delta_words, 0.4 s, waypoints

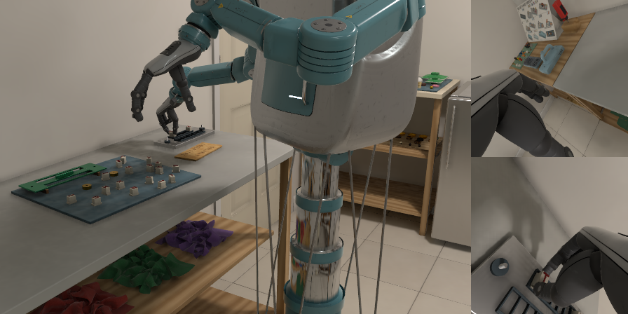R -236 513 1912, 19 97 12, -84 10 53, 6, tips 15 32 124, 16 60 125, 7 45 62. L -140 236 1043, 0 100 0, 84 0 54, 96, tips 15 12 123, 21 -106 124, 4 -106 125. Base. Camera 1406, 0 31 95, 100 0 0

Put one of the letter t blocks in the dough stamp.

R left 2 down 4 away 1 tipnear 3 tipleft 7 close 6t501512497i502488496m500500500 L right 0 B500500500
